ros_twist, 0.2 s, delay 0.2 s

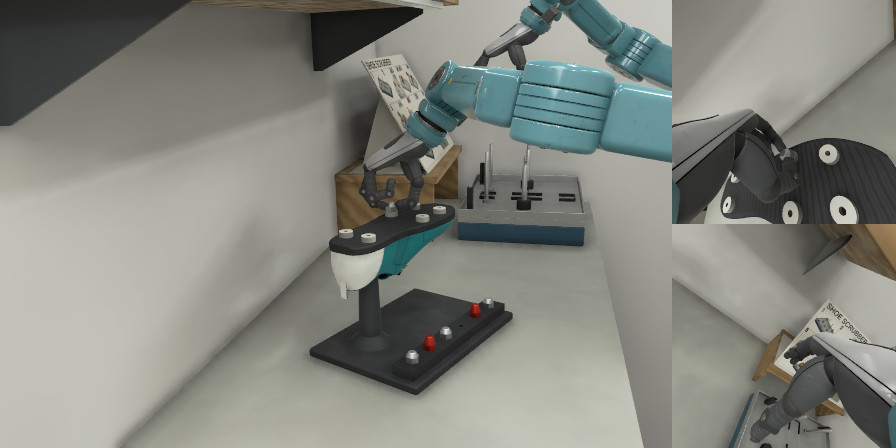R 532 -195 354, 0 0 -100, 100 0 0, 96, tips 15 -12 123, 21 106 124, 4 106 125. L 604 214 197, 0 0 -100, -97 -23 0, 5, tips 19 -32 107, 18 -60 108, 7 -44 67. Base. Camera 197 1125 470, 47 -84 -28, -88 -48 -5

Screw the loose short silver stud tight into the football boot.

right_twist: {linear: {x: 0.000, y: 0.000, z: 0.000}, angular: {x: 0.00, y: 0.00, z: 0.00}}
right_gripper: {position: 0.096}
right_thumb: {thumb_x: 0.000, thumb_y: 0.000, thumb_z: 0.000}
right_index: {index_x: 0.000, index_y: 0.000, index_z: 0.000}
right_middle: {middle_x: 0.000, middle_y: 0.000, middle_z: 0.000}
left_twist: {linear: {x: 0.002, y: 0.000, z: 0.000}, angular: {x: 0.00, y: 0.00, z: -0.77}}
left_gripper: {position: 0.000}
left_thumb: {thumb_x: -0.001, thumb_y: 0.005, thumb_z: 0.005}
left_index: {index_x: -0.001, index_y: -0.005, index_z: 0.005}
left_middle: {middle_x: 0.000, middle_y: -0.003, middle_z: -0.005}
cmd_vel: {linear: {x: 0.000, y: 0.000}, angular: {z: 0.00}}
